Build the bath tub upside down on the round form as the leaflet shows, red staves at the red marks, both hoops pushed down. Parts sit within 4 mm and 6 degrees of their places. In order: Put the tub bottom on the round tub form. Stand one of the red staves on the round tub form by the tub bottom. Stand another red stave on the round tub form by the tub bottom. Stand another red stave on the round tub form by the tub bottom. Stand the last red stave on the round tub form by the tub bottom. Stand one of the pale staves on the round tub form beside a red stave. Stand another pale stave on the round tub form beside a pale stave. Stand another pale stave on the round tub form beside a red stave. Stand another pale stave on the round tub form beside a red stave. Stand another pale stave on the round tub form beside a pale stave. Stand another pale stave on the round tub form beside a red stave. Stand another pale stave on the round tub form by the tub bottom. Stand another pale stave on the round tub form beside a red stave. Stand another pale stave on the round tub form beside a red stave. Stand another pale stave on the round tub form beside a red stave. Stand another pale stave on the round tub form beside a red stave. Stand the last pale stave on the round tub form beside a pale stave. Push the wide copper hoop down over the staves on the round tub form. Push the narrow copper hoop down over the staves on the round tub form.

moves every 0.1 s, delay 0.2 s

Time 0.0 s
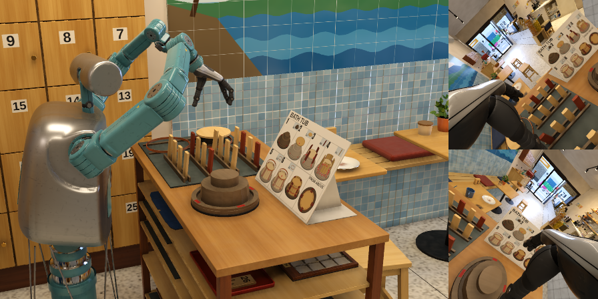C520 R486628720500600500597500525096t515488623i521606624m504606625e454607647 L459628806500600500403500475096t515512623i521394624m504394625e387620836

hold
Lm500502500
Li498500500m500519499
Li496500500m500544485
Li495500500m501554462
Lm502540457
Li498500500m502517470
Lm501504488
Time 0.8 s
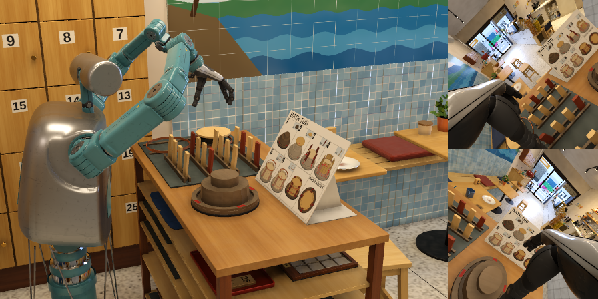C520 R486628720500600500597500525096t515488623i521606624m504606625e454607647 L459628806500600500403500475076t515512623i517395624m505448598e387620836

Lm500501494
Lm500500495
Rm500498500
Ri498500500m500481499
Ri496500500m500456485
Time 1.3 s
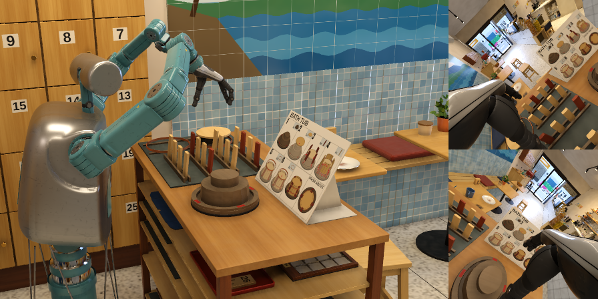C520 R486628720500600500597500525096t515488623i521606624m504606625e454607647 L459628806500600500403500475072t515512623i515394624m506457575e387620836

Ri495500500m501446462
Rm502460457
Ri498500500m502483470
Rm501496488
Rm500499494
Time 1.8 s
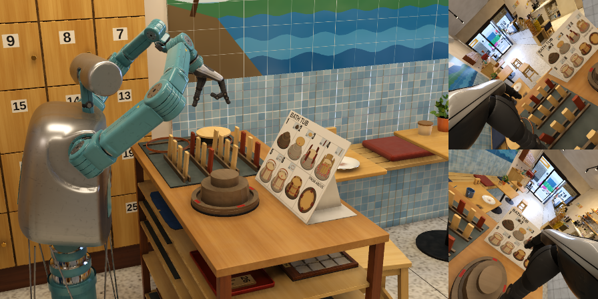C520 R486628720500600500597500525072t515488623i516604624m505545585e454607647 L459628806500600500403500475072t515512623i515394624m506457574e387620836

Rm500500495
R500498500 L500498500
R499493500e504501503 L499493500e505500500
R498486500e505499505 L498486499e508497500
R498480499500500499500e503494505 L498480499500500499500e507491498
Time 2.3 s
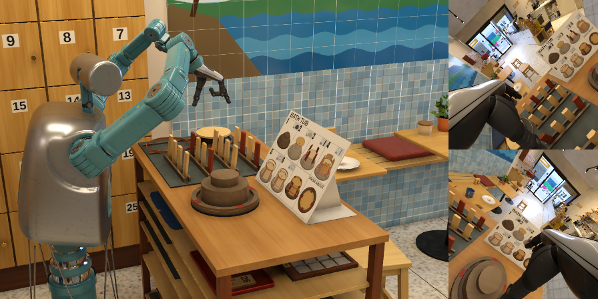C520 R486627720500600500597500525072t515488623i516605624m506544574e454607647 L459627806500600500403500475072t515512623i515394624m506457574e387620836

R499476499e501490506 L499476500e507487496
R500473500e499487508 L499472500e507484494
R500477501e498487506 L500477500e505484495
R500482500e498487504 L500482500e502485497
R500481500e498486503 L500482500e501484497
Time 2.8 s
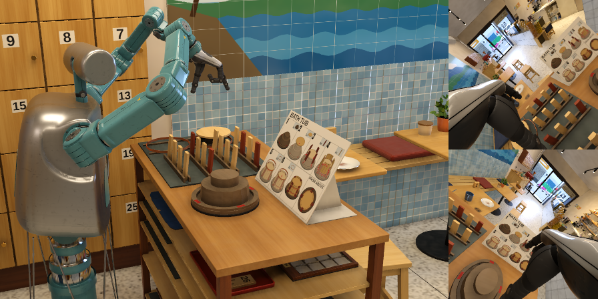C520 R485615720501600500597499525072t515488623i516606624m506544574e455603650 L458615805501600500403501476072t515512623i515394624m506457574e390615835

R500478500e497484504 L500478500e502482496
R500479500e497484503 L500478500e502482496
R500479500e497484504 L500478500e502482496
R500479500e497484504 L501479500e502482495
R501481500e498486504 L501481500e502483496
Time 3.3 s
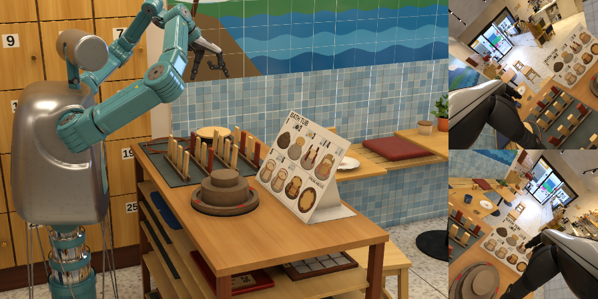C520 R485604720501600500597499525072t515488623i516606624m506544574e454595652 L458604805501600500403501475072t515512623i515394624m506457574e391606833

R501481500e498485503 L501482500e501484497
R501479501e497484504 L501479500e502482496
R500479500e498485505 L500478500e503482495
R500480500e498486505 L500480500e503484496
R501482501e499487505 L501482501e503485496
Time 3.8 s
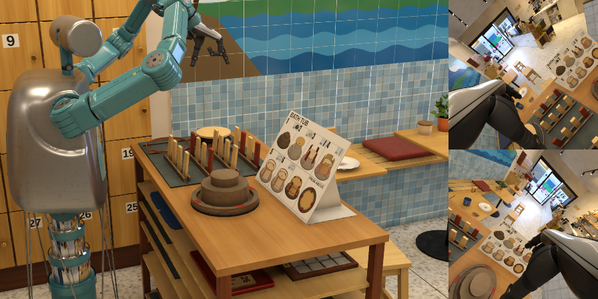C520 R486593720501600500597499525072t515488623i516606624m506544574e452587654 L458593805501600500403501476072t515512623i515394624m506457574e392597830

R502484501e500488505 L501484500e504487496
R501488500500500501500e501492504 L501488500500500501500e504490497
R501495500e502500505 L501495500e505497497
Re502504504 Le503502498
hold
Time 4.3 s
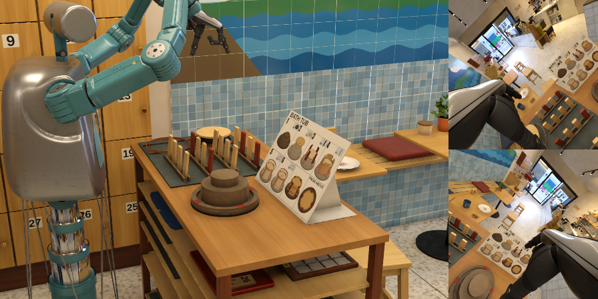C520 R486585720500600500597500525072t515488623i516606624m506544574e452580657 L458585805500600500403500475072t515512623i515394624m506457574e394589828

hold
hold
hold
B502505503
B506517511
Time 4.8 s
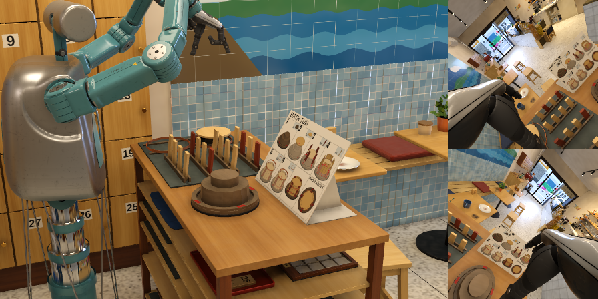C520 R486585720500600500597500525072t515488623i516606624m506544574e452582658 L459585805500600500403500475072t515512623i515394624m506457574e395590828

B512532519
L500501507 B515542525
B515543526
B513535522
B508521513
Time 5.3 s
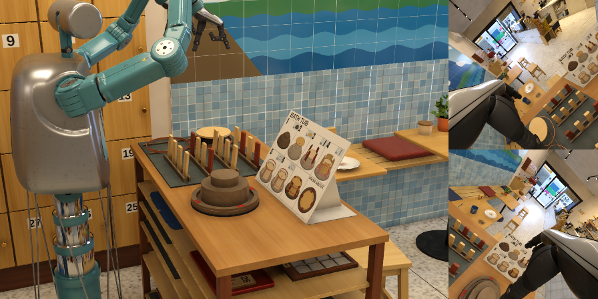C520 R487585745500600500595500531072t515488623i515606624m506544574e456582676 L454585828500600500405500469072t515512623i515394624m506457574e390590843

B504509506
B506512508
B512525516
B517538524
B519542526
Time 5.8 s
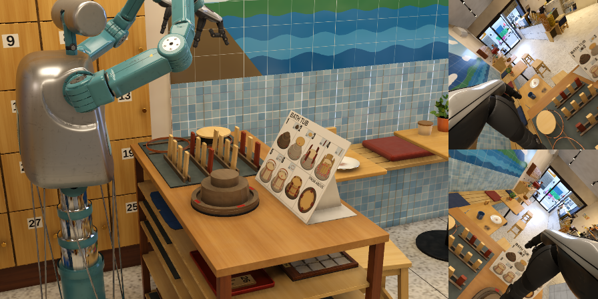C520 R486585759500600500594500535072t515488623i515606624m506544574e459581695 L450584841500600500406500465072t515512623i515394624m506457574e384590858

B517537523
B511524515
B505510507
B506510507
B514522515
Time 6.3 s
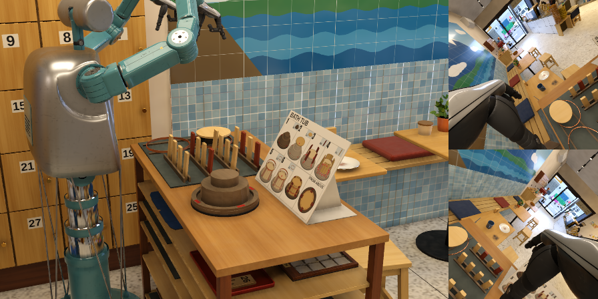C520 R485585793500600499591500542072t515488623i515606624m506544574e463581724 L442585872500600499409500458072t515512623i515394624m506457574e375590880

B521534523
B524539527
B521535524
B514524516
hold
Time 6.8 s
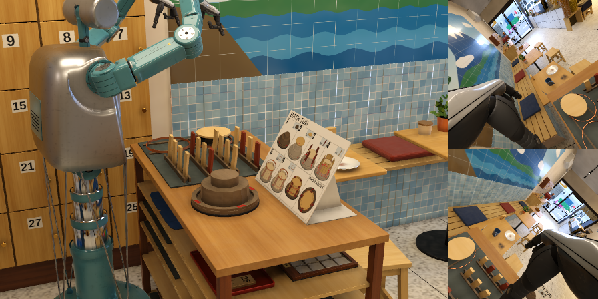C520 R484585817500600500588500548072t515488623i515606624m506544574e466582746 L436585892500600499412500452072t515512623i515394624m506457574e368590897

hold
hold
hold
hold
hold
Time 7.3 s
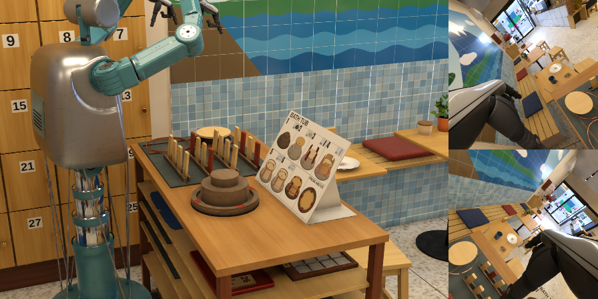C520 R482585825500600500586500551072t515488623i515606624m506544574e467581756 L432584899500600500414500449072t515512623i515394624m506457574e365589904

hold
R500501499 L501501499
R501509503501500500500t500506501i500495501e502502497 L504509500499500500500t500494502i500505502e496503503
R502518508502501501500t500511501i500489501e504504493 L508518501498501499500t500489502i500511502e492504504
R504530511503501502500t500512501i500488501e506507491 L513530501498501498500t500489501i500511501e487509507
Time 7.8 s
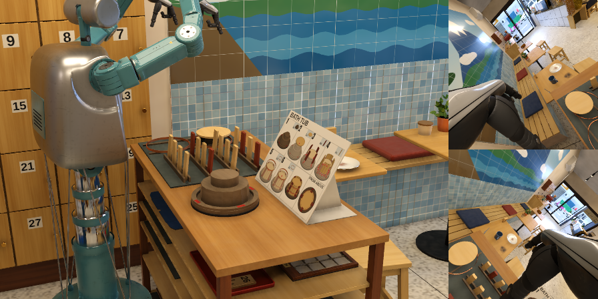C520 R482585826500600500586500551071t515488623i515605624m506544574e467582756 L433585900500600500414500449072t515512623i515395624m506457574e365590904

R505539514503501502500t500513500i500487500e508516493 L517540500497501497500t500489500i500512500e489516507
R506546516504502502500t500512500i500487500e509524497 L520546500495501497500t500491499i500510499e494524508
R506548517504502502500t500512500i500494500 L522548501495502497500t500490500i500511500e497527505
R506548517505501502500t500505500i500495500 L522548501496502497500t500495500i500505500
R506548517505501502500t500501500 L521548500496501497500t500496500i500504500
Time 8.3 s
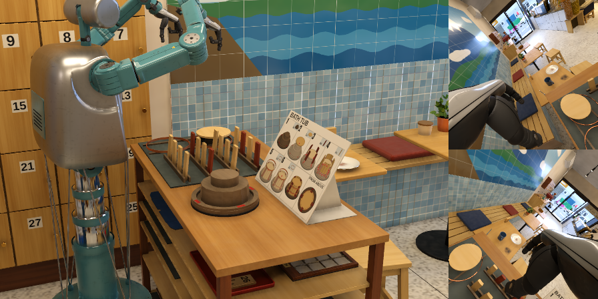C520 R485604833497600506587500548041t515508624i516584625m506544574e471588753 L441604900504600494413500451045t515495624i516414625m506457574e360596907

R505548517505502502500i500499500 L521548500495501497500t500497500
R505549517504502502500t500504500i500495500m500500499 L521549501495502497500t500497500
R505548518504501502500t500501500i500498500m500500501e501527502 L522549501496502497500t499500500i500501500
R506548518505501502500t500502500i500498500m500500501e499527504 L522548501496501497500t500496500i500506500m500500499
R506548517505502502500i500501500e498527504 L521548500496501497500t500499500i499501500m500500501
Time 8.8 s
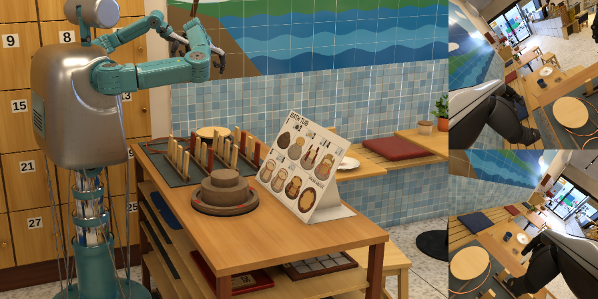C520 R487630843493599514589500546034t515512624i516580625m506544574e473605755 L453630900508599485411500454036t515489625i516419625m506457574e361610908

R506549516505502502500 L521548500496502497500t501498500i500502500m500500501
R505549517505502502500 L521549501496502498500i500497500
R506548518505502501500 L522548501496501497500i500498500
R506548517505502501500 L521549500496501497500
R505548516505501502500e491524509 L520549500496501497500
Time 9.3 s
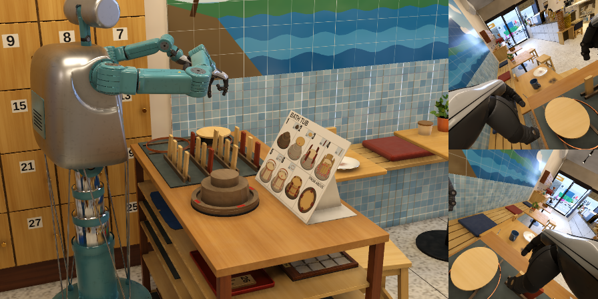C520 R490656852490597522590500543034t515513624i516580625m506544575e472619757 L464656900511597477410500456033t516487625i515421625m506457575e365623906

R505549514504501501500e490522509 L518549500496501498500t499500500
R504550512503501501500 L516550501497501498500
R503551509503501501500 L512551501498501498500
R502550506 L508550500
R501542503 L504542500499500499500
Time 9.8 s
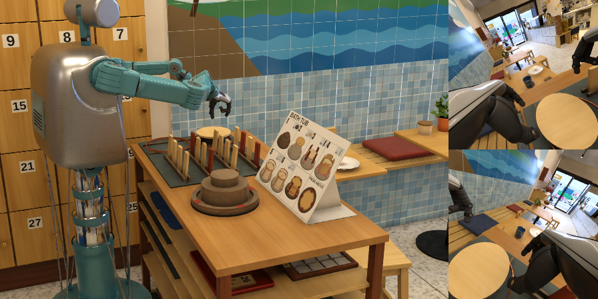C520 R493682860488595529591499541034t515513624i516580625m506544575e467632763 L474682900514594470409501458034t515487625i515420625m506457575e372635899

R501532501 L501532500
R501518500 L500518500
R500507500 L500507500
hold
hold
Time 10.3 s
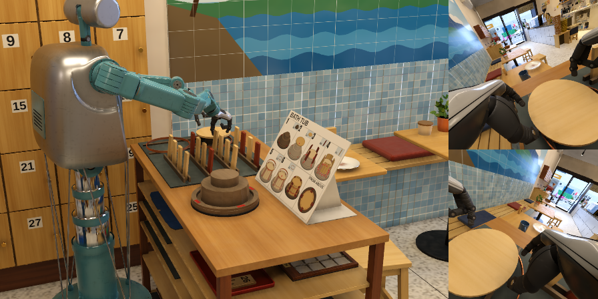C520 R493699862488595530591499541034t515513624i516580625m506544575e461642766 L476699900515594469409501459034t515487625i515420625m506457575e376643893

hold
R500507500501501500500 L500507500
R500515500 L500515500
R499520501e494505505 L500520500501500500500
R499519502 L500520500
R498513505 L502514496
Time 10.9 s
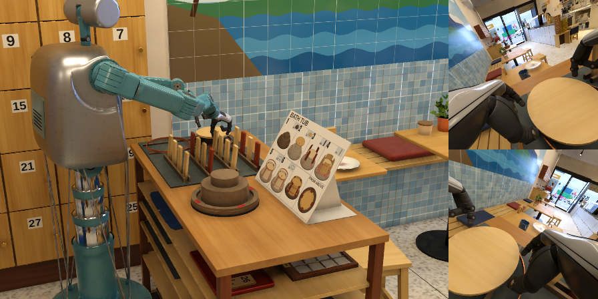C520 R493702862488594531592499540034t515513624i516580625m506544575e459643767 L476702900515594469409501459034t515487625i515420625m506457575e376644892

R497506506 L503505494
R498497505 L502496495
R499489502 L501490497
R500481501 L501482499
R499475500 L501475499t501500500
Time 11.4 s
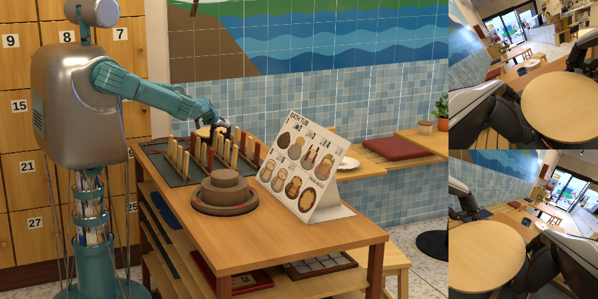C520 R492708864488594531592499540034t515513624i515580625m506544575e456644770 L476708898515594470409502459034t515487625i515420625m506457575e378647890

R499468501 L500468499e494486511
R499464500i499500500 L499465498e494484512
R497463496 L498464495500499500500e493485512
R496464490500499500500t502500500 L495466489t502500500
R492471479500497500500 L490472477500498500500
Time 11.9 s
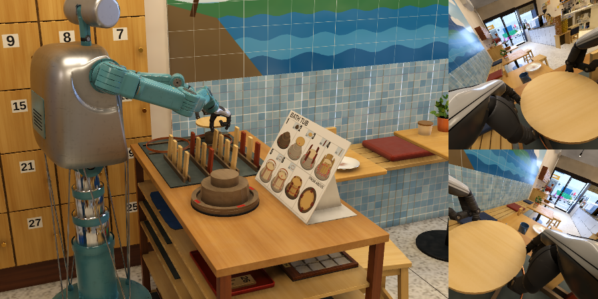C520 R492694864488594531592498540034t514513624i515581625m506544575e461639767 L477694898516594470409502458034t514487624i515419625m506457575e375641895

R487481469500496500500t502501500i501499500e518494463 L484481466499497500500
R484491461500496501500 L480491458499496500500
R483497458500496501500 L479498455500496500500i501501501
R483500458500495501500t502501500 L479501454500496500500
R483500459499495500500 L479501455499496500500
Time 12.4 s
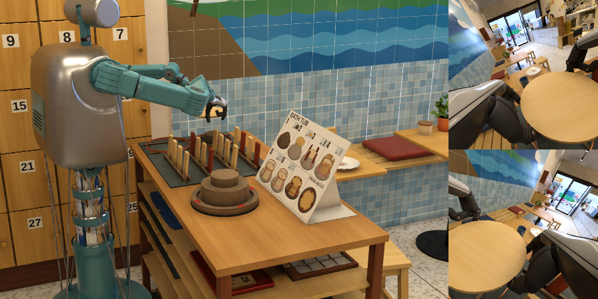C520 R487681851487594531590498544034t515513624i515580625m506544575e470636751 L470681885517594471411502454034t515487624i515419625m506457575e368639900

R486500466499496500500i501499501 L482501462499497500500i501502500
R489500474499497501500 L487501471500498501500
R493500485e502496485 L493501483500499501500i501502499
L498501492
hold
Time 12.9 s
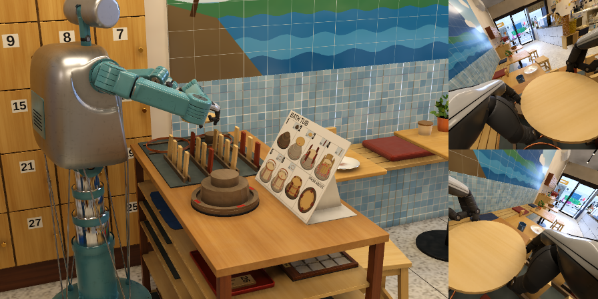C520 R480681832486594530586498550034t515513624i515580626m506544575e472637732 L460681864520594473415503448034t515487624i515420626m506457575e364644898

hold
Ri500499499
R499496500e497503499 L500497499t500499499i500500501e500499498
R499490500e493504499 L500491499e499499494
R499485501e490501499 L500485499e498496492
